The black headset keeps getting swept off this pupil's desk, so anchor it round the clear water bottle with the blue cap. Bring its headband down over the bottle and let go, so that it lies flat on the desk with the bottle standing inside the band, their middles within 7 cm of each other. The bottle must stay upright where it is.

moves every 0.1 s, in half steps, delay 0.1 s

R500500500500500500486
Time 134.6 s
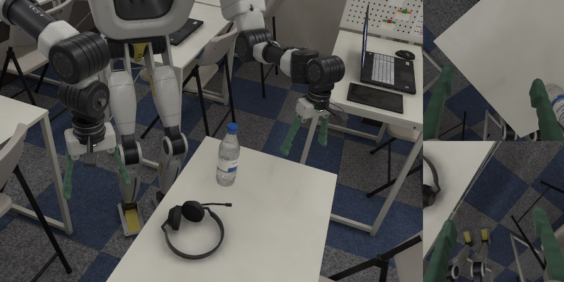C537 R444669414500600500408500460124e389565453 L583676475500600500408500460124e547631554

R515502505498504499500e507496499
R540506513495512497466e518492500
R566510524490518497500e530502502
R583512530487522496465e538512503
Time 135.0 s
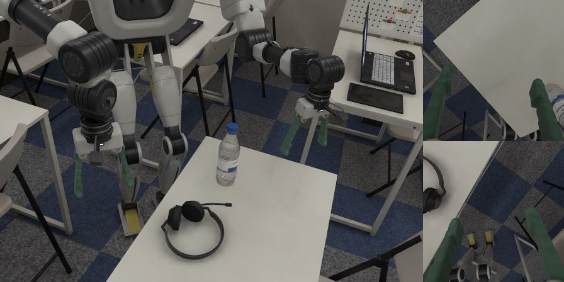C537 R450670416501600497406500465097e391564453 L583676475500600500408500460124e547631554

R587518532487524496500
R590518529487526496470
R590522529486526497500
R589522528485524499500
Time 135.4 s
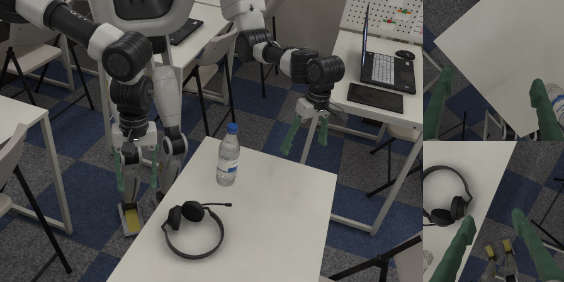C537 R471674424502599486401500486050e406569455 L583676475500600500408500460124e547631554

R585530527485524499500e585524527
R581536522485524499500
R563542513487522498500
R540542504489516499500
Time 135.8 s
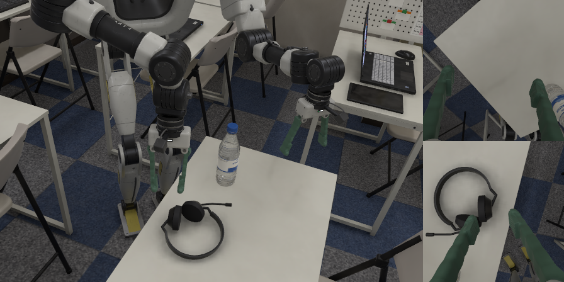C537 R488682428499597476400500504050e425576462 L583676475500600500408500460124e547631554

R516532499491510500500
R505512498
hold
hold
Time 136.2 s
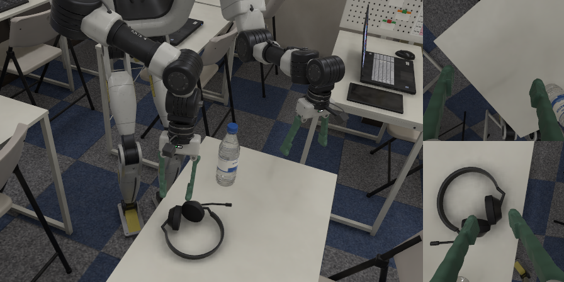C537 R490685428497596472400500508050e429579465 L583676475500600500408500460124e547631554

R499504497
R499524488e498526508
R498544481501500498500e501546516
R495554482e504550520
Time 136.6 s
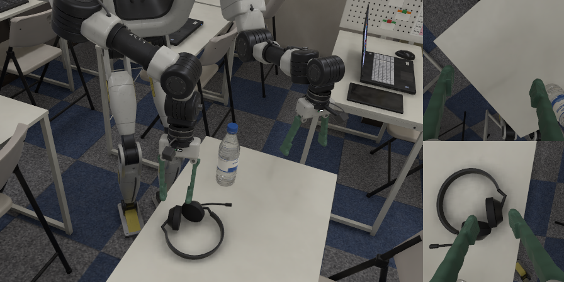C537 R490690426498596473400500508050e429584467 L583676475500600500408500460124e547631554

R497550483e507542521
R499544488e510538521
R500532491
R500520496
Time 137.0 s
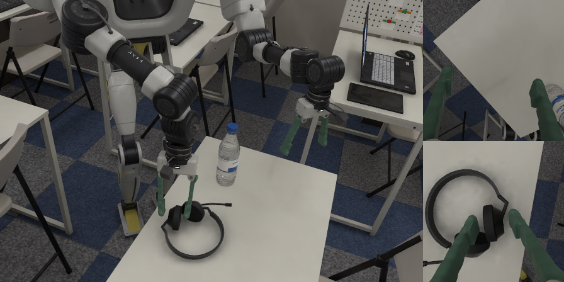C537 R490700423498596473400500508050e432592471 L583676475500600500408500460124e547631554

hold
hold
R498500499500500500460
R500500500500500500460
R500500500500500500460
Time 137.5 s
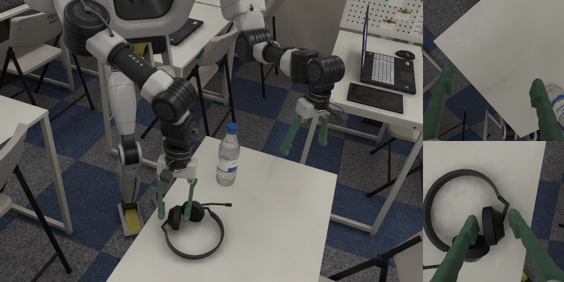C537 R489701423498596473400500508048e432592471 L583676475500600500408500460124e547631554

R500500500500500500460
R500500500500500500469
hold
hold
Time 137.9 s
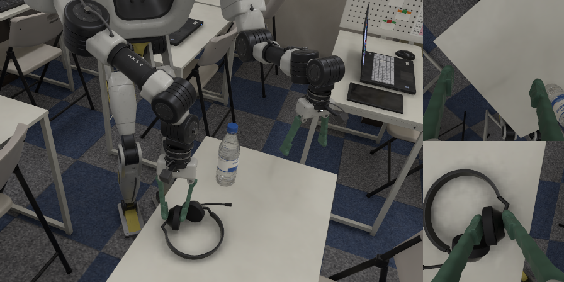C537 R490701423498596473400500508030e432592471 L583676475500600500408500460124e547631554

hold
R500470500500498500500
R501438503500496500500
R501414503500488500500
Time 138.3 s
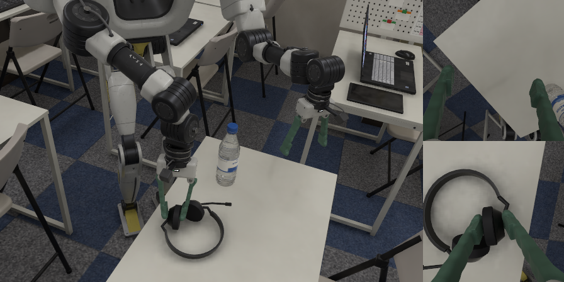C537 R490697423498596472400500507030e429589468 L583676475500600500408500460124e547631554

R500404509502478501500
R504398515502474501500e464442464
R507400521502474501500e472442471
R511404532502474501500e478448478
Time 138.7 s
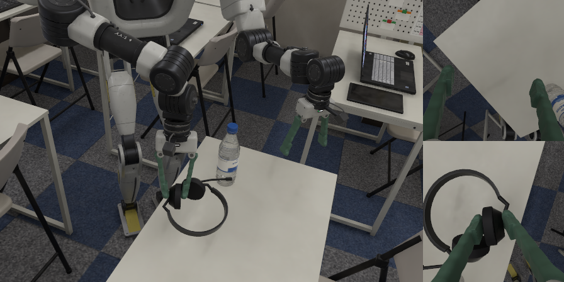C537 R490679425502596472400500494030e422581462 L583676475500600500408500460124e547631554

R516406539502472501500e485440481
R521410548500472500500e496420485
R523418556502472501500e505406489
R527426567502472501500e515400496
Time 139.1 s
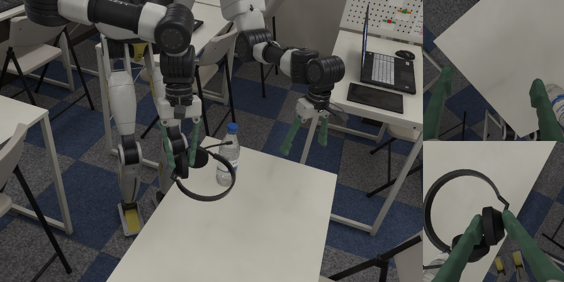C537 R494657435509596473404500471030e419562457 L583676475500600500408500460124e547630554

R532436576502470501500e519416503
R535448582502470501500e524430510
R537462588502470501500e530444515
R538486590502470501500e537472516
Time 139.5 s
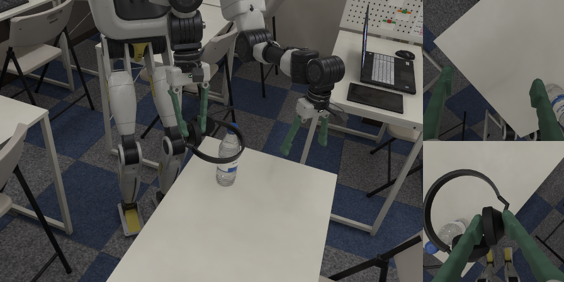C537 R501644451514596475413500451030e424547459 L583676475500600500408500460124e547631554

R538510586502472501500e535498515
R526530560502480501500e526518511
R516534530501488498500e515522505
R505528513
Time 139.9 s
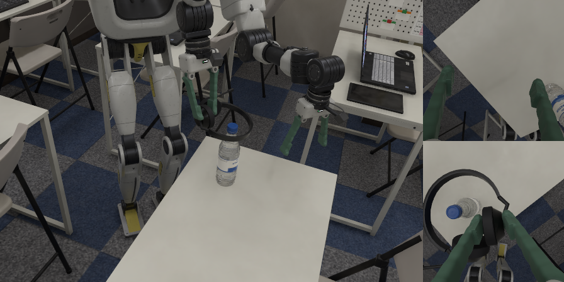C537 R507646465517596478422499437030e430547462 L583676475500600500408500460124e547630554

R501508503
hold
hold
R500532500
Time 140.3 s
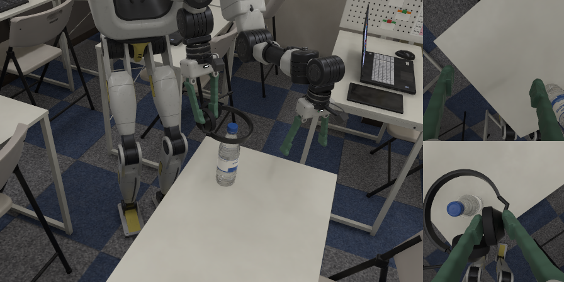C537 R508649467518596479424500435030e430549462 L583676475500600500408500460124e547631554

R501564498
R500586500
R500592500e508556506
R500596500e508558511
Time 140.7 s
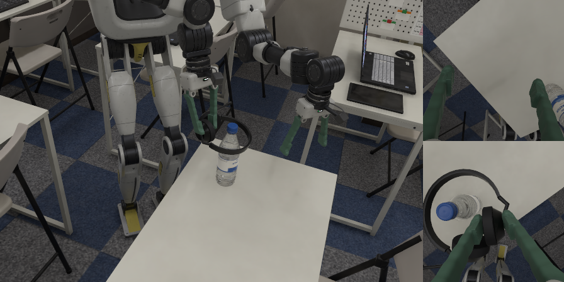C537 R508661467518596479424500435030e431558462 L583676475500600500408500460124e547631554

R500596500e505562512
R497596501e505564513
R497596501e505564516
R500582500e507554517
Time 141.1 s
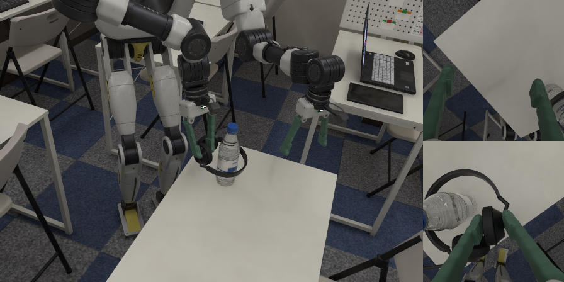C537 R508685467517596479424500435030e434574466 L583676475500600500408500460124e547631554

R499572502e505546516
R499554502
R502534501
R500516500
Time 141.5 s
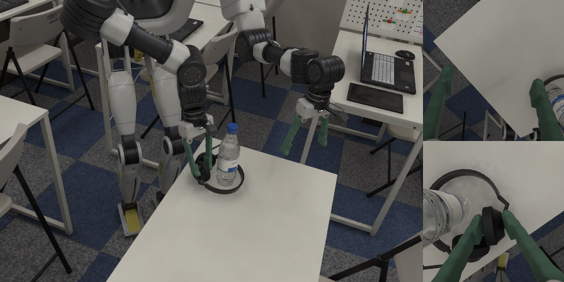C537 R508699467518596479424500435030e435582469 L583676475500600500408500460124e547630554

R499506502502500501500
hold
R500500500
R500500500500500500514
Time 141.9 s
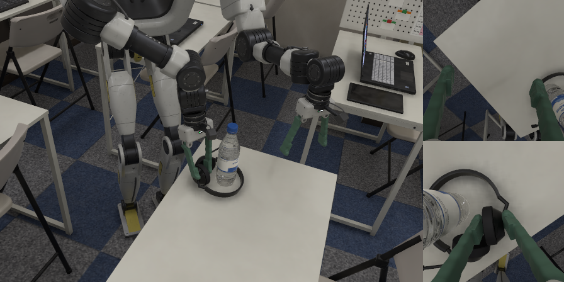C537 R508701467518596479424500435030e435583469 L583676475500600500408500460124e547630554

hold
hold
hold
hold
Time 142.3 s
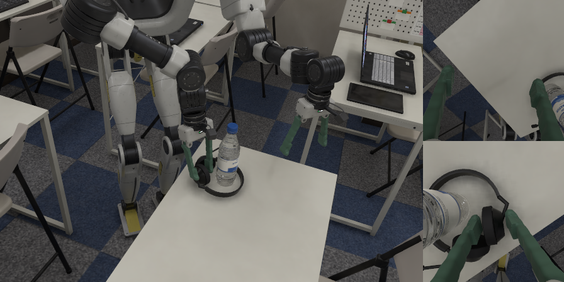C537 R508701467518596479424500435044e435583469 L583676475500600500408500460124e547630554

hold
R500496500
R492472503
R483442507
R471422508e471446468
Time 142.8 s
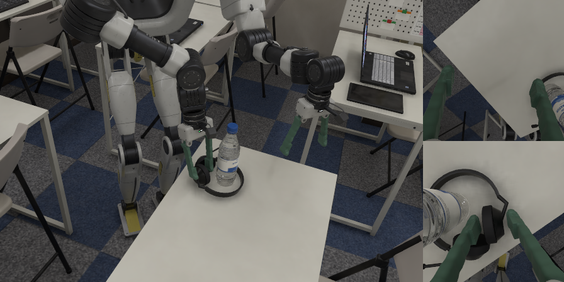C537 R507696467518596479424500435044e432579467 L583676475500600500408500460124e547630554

R462412505500500500528e466436465
R455408500e459434466
R451410496502500501540e453436470
R445414493501500503540e447438472
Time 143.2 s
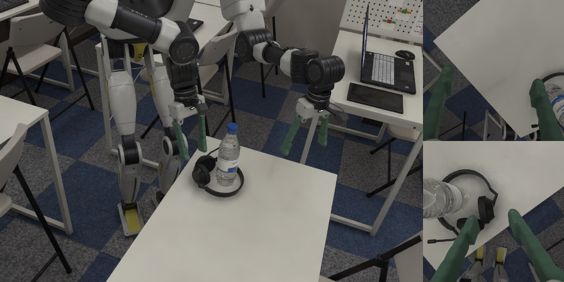C537 R498677468519596479424500435061e423565459 L583676475500600500408500460124e547631554

R445416490501500503540e445438475
R447426489501500503540e449446481
R456440489502500501527e455456487
R474468494
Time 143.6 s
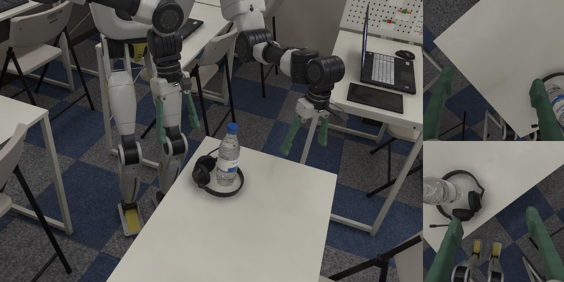C537 R488662467518596479424500435111e414556456 L583676475500600500408500460124e547631554

hold
R500498500499500502500
hold
hold
